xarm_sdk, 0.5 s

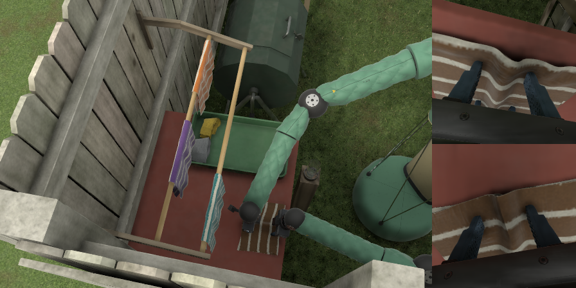R 1001 -89 14, 0 0 -100, -59 -81 0, 58. L 909 -29 17, 28 -20 -94, 59 81 0, 58. Base. Camera 1178 288 1820, -10 -40 -91, -91 41 -8
right.set_servo_cartesian([1000.7, -89.3, 14.3, 180.0, 0.0, -36.1])
right.set_gripper_position(448)
left.set_servo_cartesian([909.0, -29.2, 16.6, -179.9, 20.0, 144.2])
left.set_gripper_position(447)
base.move(0.0, 0.0, 0.0)

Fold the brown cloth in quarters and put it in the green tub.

right.set_servo_cartesian([1004.3, -83.6, 11.2, 179.9, 0.1, -35.9])
right.set_gripper_position(379)
left.set_servo_cartesian([913.5, -23.1, 13.9, -179.8, 19.9, 144.7])
left.set_gripper_position(377)
